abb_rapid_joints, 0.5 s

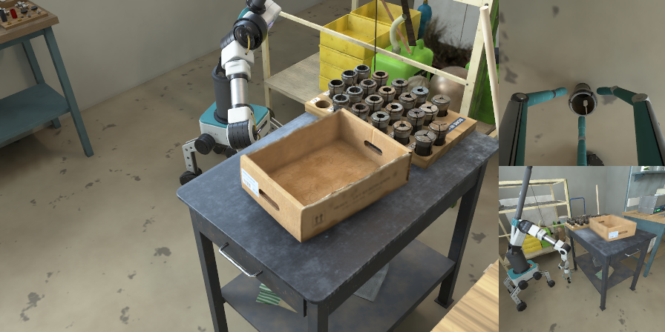R joints 73 53 -124 90 23 -31 -105, 411 -335 73, 0 0 -100, -96 -26 0, 69, tips 0 -41 199, 36 21 199, -35 20 199. Torso joints 14. Base. Camera 1142 -1823 1771, -40 67 -62, 89 45 -8
MoveAbsJ [72.9,52.5,-123.7,90.5,23.1,-31.1,-105.2], vmax, fine, tool0;
g_MoveTo 69.3;
Set_thumb [0.0,-41.3,199.5];
Set_index [35.6,20.6,199.3];
Set_middle [-35.4,20.1,199.1];
Set_torso [14.3];
Set_base [0.0,0.0,0.0];

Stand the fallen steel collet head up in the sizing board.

MoveAbsJ [72.7,52.7,-123.5,90.6,22.7,-31.2,-105.0], vmax, fine, tool0;
g_MoveTo 57.6;
Set_thumb [0.0,-35.1,199.7];
Set_index [31.8,18.3,199.9];
Set_middle [-30.8,17.6,199.7];
Set_base [0.0,-0.1,0.0];
